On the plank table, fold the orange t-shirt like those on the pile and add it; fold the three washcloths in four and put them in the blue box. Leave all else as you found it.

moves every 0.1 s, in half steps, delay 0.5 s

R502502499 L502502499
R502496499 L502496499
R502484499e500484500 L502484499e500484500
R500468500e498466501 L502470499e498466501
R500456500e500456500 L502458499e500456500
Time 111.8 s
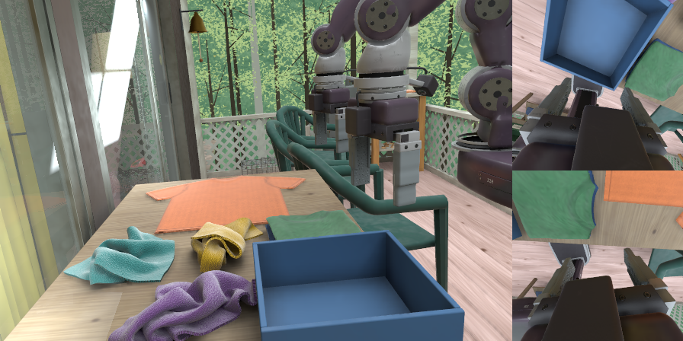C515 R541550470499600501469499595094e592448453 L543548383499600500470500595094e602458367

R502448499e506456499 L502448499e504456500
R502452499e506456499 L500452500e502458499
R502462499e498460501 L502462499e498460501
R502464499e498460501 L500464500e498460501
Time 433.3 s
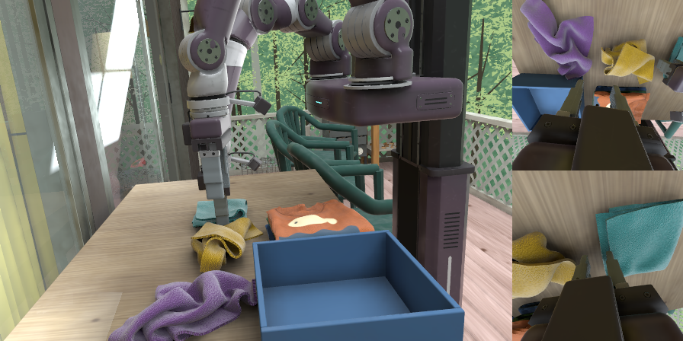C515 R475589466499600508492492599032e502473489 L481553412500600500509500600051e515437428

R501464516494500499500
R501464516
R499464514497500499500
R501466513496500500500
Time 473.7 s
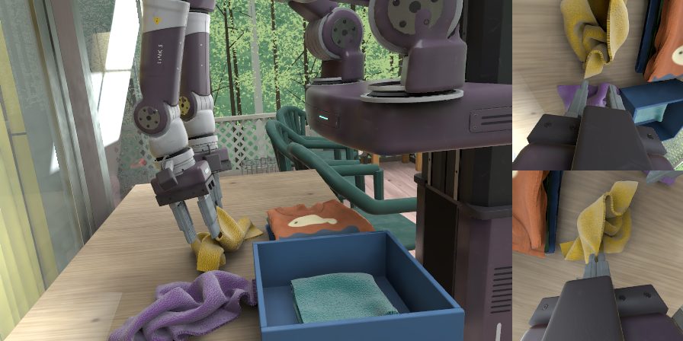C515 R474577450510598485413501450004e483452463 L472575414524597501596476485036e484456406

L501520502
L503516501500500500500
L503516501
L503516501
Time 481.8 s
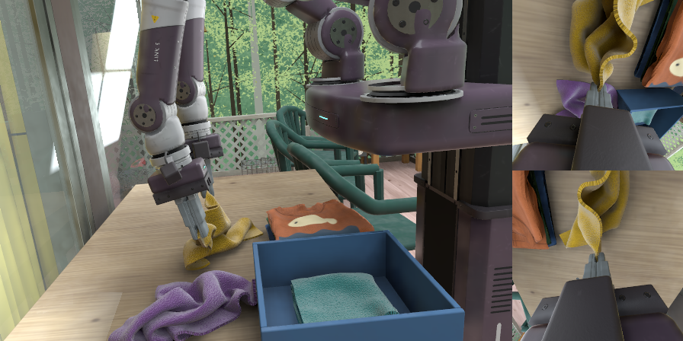C515 R469569457508599494404506471004e482445465 L471572414521598501598479500004e485454406

R489458516504510502500 L493456504500496507500
R489458516504510502500 L495456503500496507500
R489458516503508501500 L492456502498498508500
R491458515503508501500 L492456502497496507500
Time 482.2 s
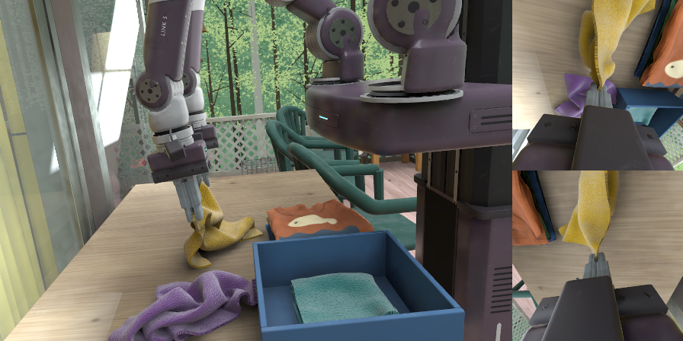C515 R467564461507600497402506480004e484441467 L469564414513599501599487503004e490446405

R490458514504510502500 L492456502499496506500
R490454511502506503500 L492454502500498504500
R494452509 L495452503500500504500
R496450505 L496450505
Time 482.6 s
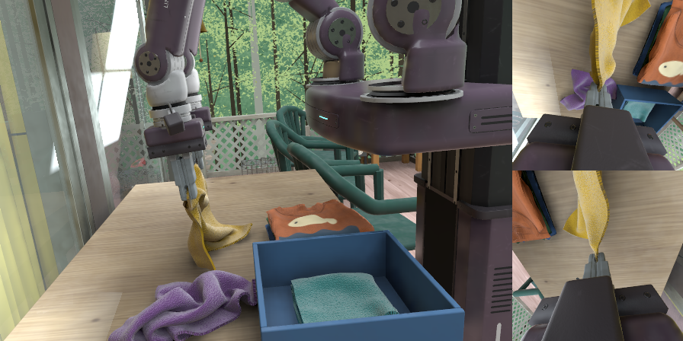C515 R464554465505600499401505488004e489434470 L467554415507600501600493506004e495438404

R496450505499502503500 L496450505499500503500
R494450506 L495450503
R495452508499500503500 L495452503499500503500
R496452505 L495452503
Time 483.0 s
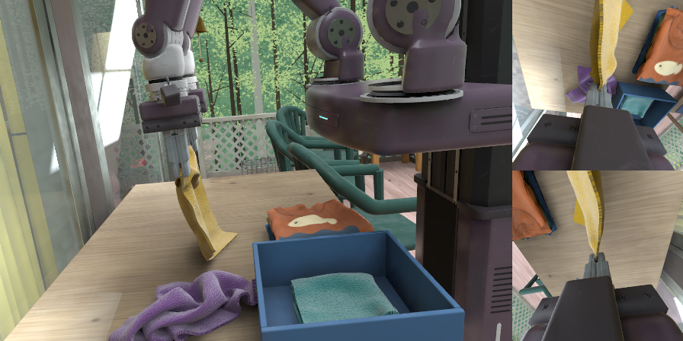C515 R461544468503600500400503492004e495428472 L466544416503600500600497508004e501431403

R498454504 L495454503499500503500
R498470504 L498472501
L501492502
hold
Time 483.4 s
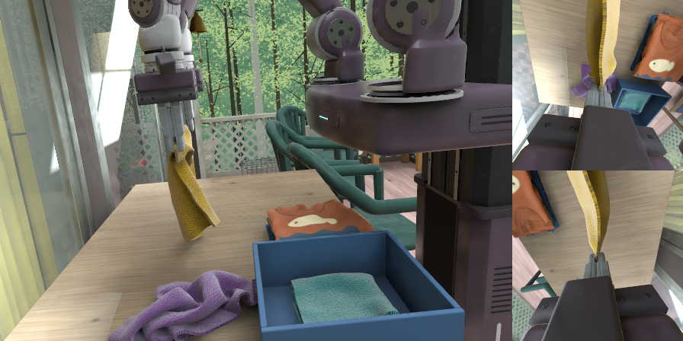C515 R460533469501600500400501493004e502422474 L464532417501600500600499508004e507425401

L500502500
hold
hold
hold
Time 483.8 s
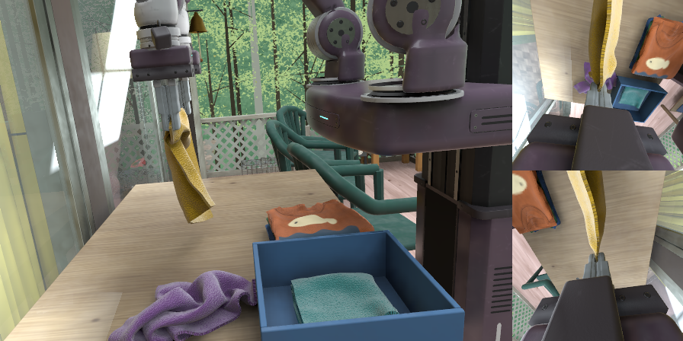C515 R459525470501600500400501492004e508419475 L464524417500600499600500508004e512422400

R502502499
hold
hold
R502500499
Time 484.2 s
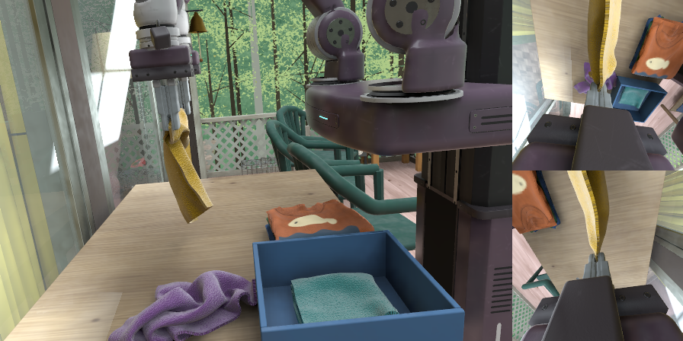C515 R459525470501600500400501492004e508419475 L463524417500600499600500508004e512422400

hold
hold
hold
hold
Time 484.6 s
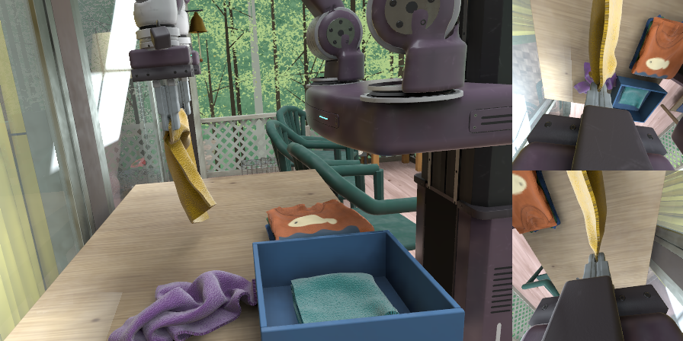C515 R459525470501600500400501492004e508419475 L463524417500600499600500508004e512422400

hold
hold
hold
hold
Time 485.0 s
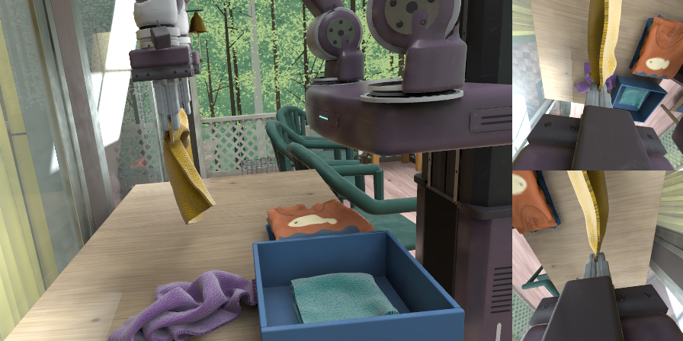C515 R459525470501600500400501492004e508419475 L463524417500600499600500508004e512422400

hold
hold
hold
hold
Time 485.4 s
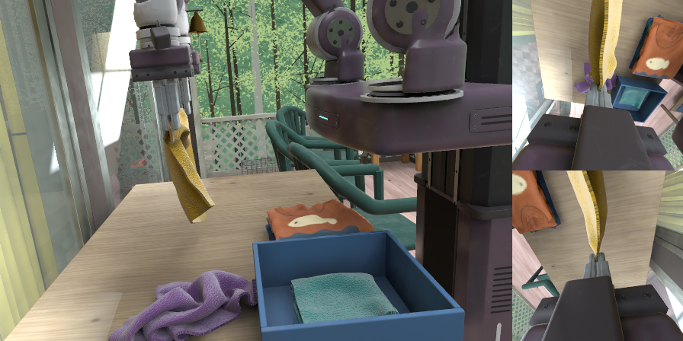C515 R459525470501600500400501492004e508419475 L463524417500600499600500508004e512422400

hold
hold
hold
hold
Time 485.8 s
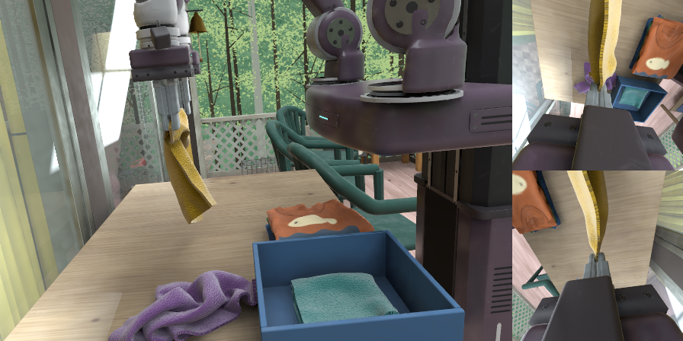C515 R459525470501600500400501492004e508419475 L463524417500600499600500508004e512422400

hold
hold
hold
hold
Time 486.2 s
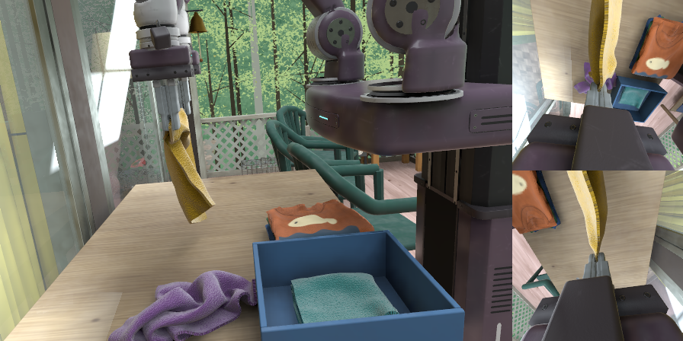C515 R459525470501600500400501492004e508419475 L463524417500600499600500508004e512422400

hold
hold
hold
hold
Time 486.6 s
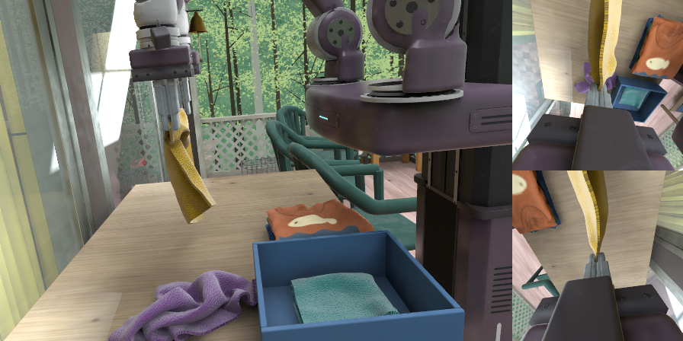C515 R459525470501600500400501492004e508419475 L463524417500600499600500508004e512422400

hold
hold
hold
hold
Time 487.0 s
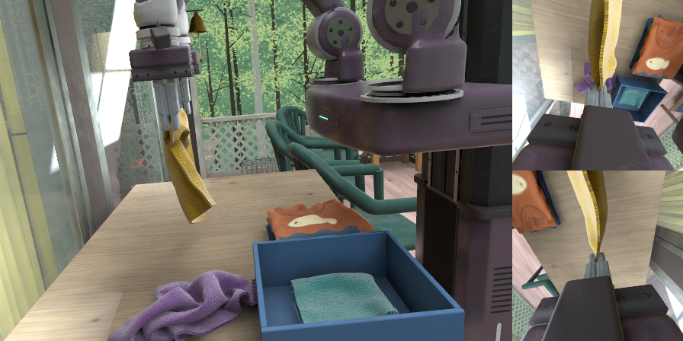C515 R459525470501600500400501492004e508419475 L463524417500600499600500508004e512422400

L502500499500500500509
hold
L502502499500500500509
hold
L502502499501500502509
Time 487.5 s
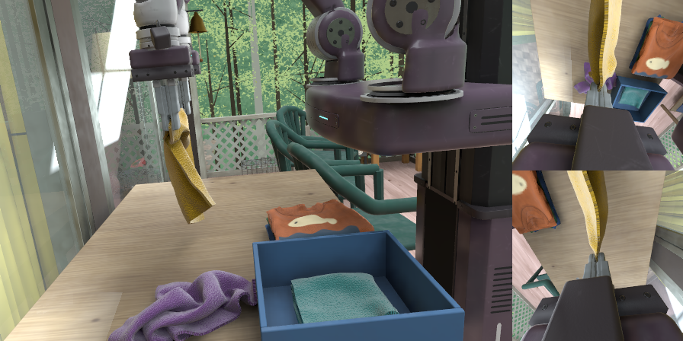C515 R459525470501600500400501492004e508419475 L463524417500600499600500508004e512422400

hold
hold
hold
R502502499 L501500502
hold
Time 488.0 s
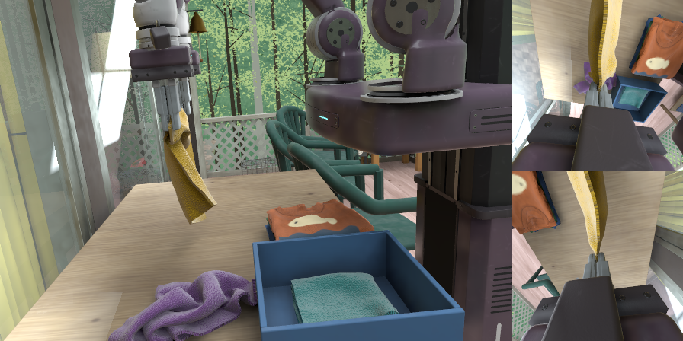C515 R459525470501600500400501492004e508419475 L463524417500600499600500507006e512422400

hold
L502502499
hold
hold
hold
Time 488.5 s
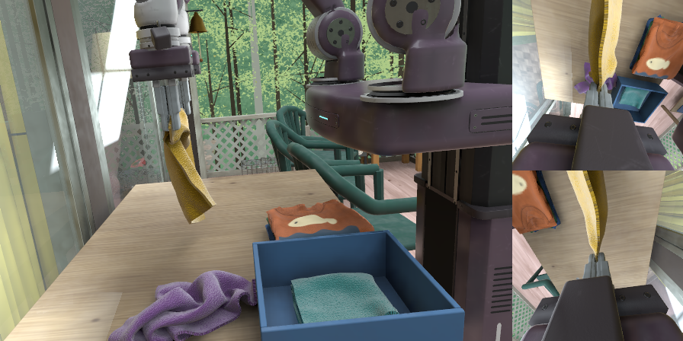C515 R459525470501600500400501492004e508419475 L463524417500600500600500508006e512422400

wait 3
R502500503501500502500 L501500502496500500490
R501500509 L501500502492498498500
R500500512 L500500504490498499500
R500502512 L500502504491500501500
R500502512499500503500 L501502502491500501500
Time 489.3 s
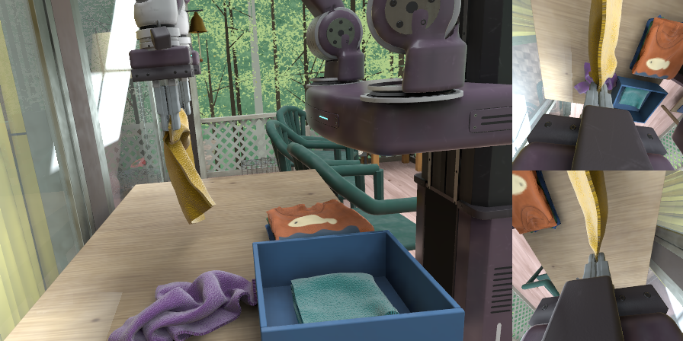C515 R459525470501600500400501492004e508419475 L463524417500600500600500507006e512422400

R501500509 L501500502490500499500
R501500509 L501500502490500499500
R500500512 L502502503491500501500
R500502512 L500500504491500501500
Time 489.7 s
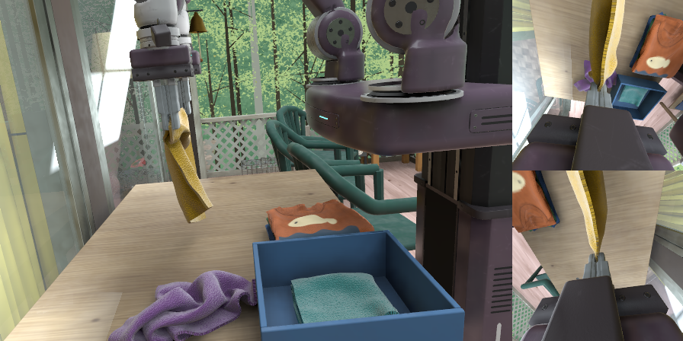C515 R459525472500600500400501492004e508418476 L463524418501600495600500508004e512422402

R501502509 L501500502493498500500
R501500506 L500502500496500500500
L502502499497500499500
hold
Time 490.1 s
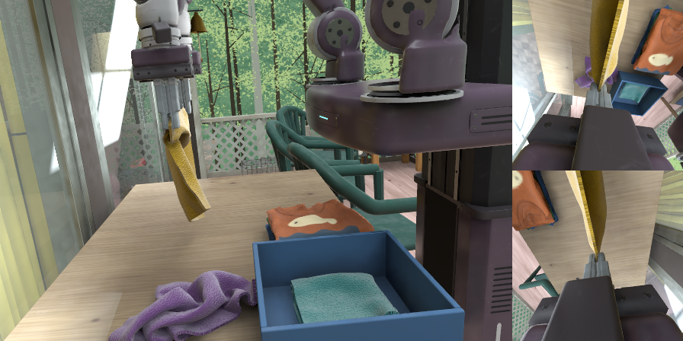C515 R459525474499600500400499492004e508418477 L463524419501599488600500508004e511423404

hold
hold
hold
hold
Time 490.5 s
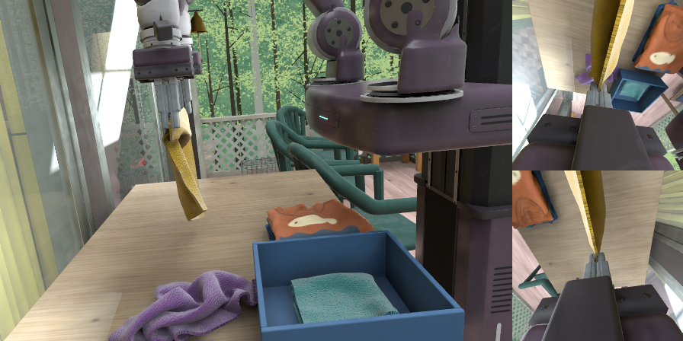C515 R459525476500600500400500492004e508418478 L463524419501599483600500509004e510424406

hold
hold
R501502497498488501500 L506508501501500502500
R499502494494474501500 L508514502503500501500
